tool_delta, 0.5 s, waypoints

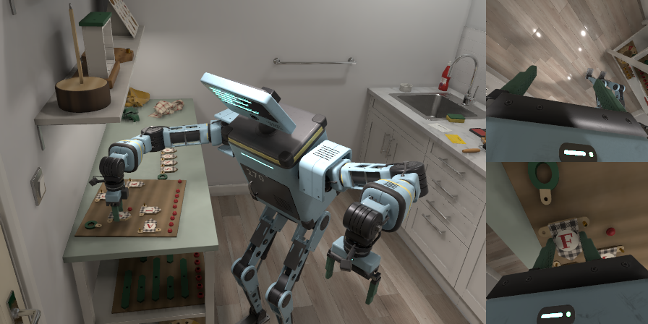R -448 921 1286, 0 100 1, -4 -1 100, 47. L 302 764 779, 0 100 0, -71 0 71, 110. Base. Camera 977, 2 47 88, 100 -4 0

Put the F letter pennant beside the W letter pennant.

R475689493500499497490 L500501499 B500500500
